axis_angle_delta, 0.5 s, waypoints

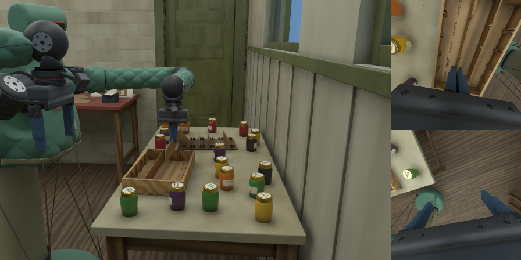R 484 -626 313, 0 0 -100, 0 -100 0, 110. L 638 -64 149, 0 0 -100, -100 -2 0, 2. Base. Camera 893 -1303 526, -13 96 -26, 99 14 0

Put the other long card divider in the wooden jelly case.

right position: 0.0 0.0 0.1; rotation: -0.51 -0.86 0.07 0.1
left position: -0.8 -2.1 0.1; rotation: -0.26 -0.86 -0.44 0.4; gripper: 0.0
